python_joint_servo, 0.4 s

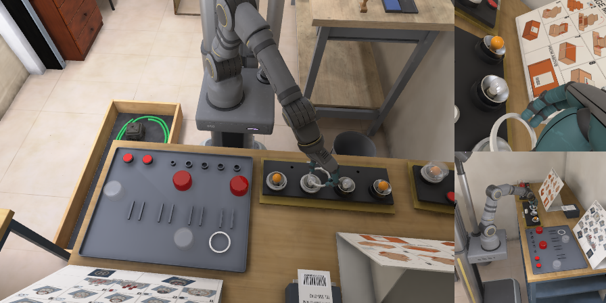R joints -29 14 5 103 19 29 -30, 439 310 987, 0 1 -100, 63 77 1, 43, tips 13 10 105, 20 65 105, 5 67 105. Torso joints 514. Base. Camera 871 110 1735, -55 -8 -83, -10 99 -3
arm.servo_j([-0.513, 0.238, 0.091, 1.793, 0.329, 0.502, -0.531])
arm.gripper.move(0.043)
arm.move_thumb(0.013, 0.010, 0.105)
arm.move_index(0.020, 0.065, 0.105)
arm.move_middle(0.005, 0.067, 0.105)
torso.move(0.514)
base.move(0.000, 0.000, 0.000)

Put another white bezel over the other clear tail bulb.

arm.servo_j([-0.758, 0.430, -0.005, 1.544, 0.178, 0.525, -0.266])
arm.gripper.move(0.028)
arm.move_thumb(0.014, 0.031, 0.102)
arm.move_index(0.019, 0.056, 0.103)
arm.move_middle(0.005, 0.057, 0.103)
